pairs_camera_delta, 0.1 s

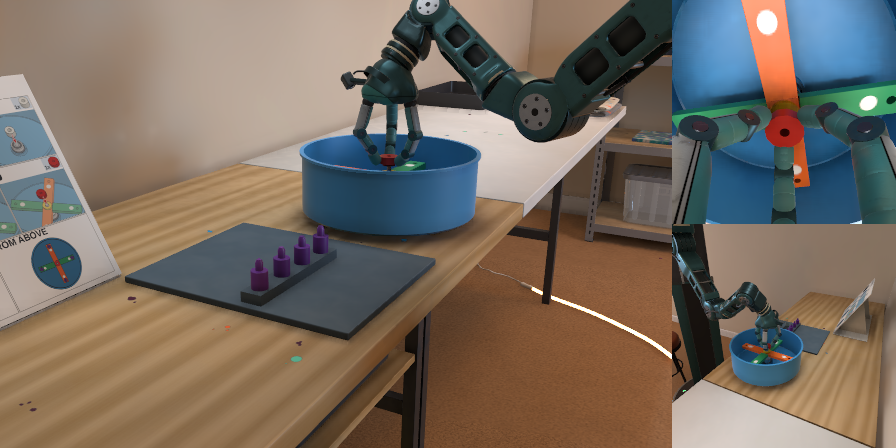R 89 -117 1200, -1 95 31, 94 -10 33, 28, tips 0 -21 153, 19 11 153, -20 11 152. Base. Camera 370, 1 -95 -31

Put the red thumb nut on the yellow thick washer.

position x=+0 y=+5 z=+1 rotation rx=+0.4 ry=+0.1 rz=-0.3 grip=-15 thumb thumb_x=+0 thumb_y=+6 thumb_z=-2 index index_x=-8 index_y=-4 index_z=-3 middle middle_x=+8 middle_y=-5 middle_z=-3 | base forward=+0 left=+0 turn_left=+0.0
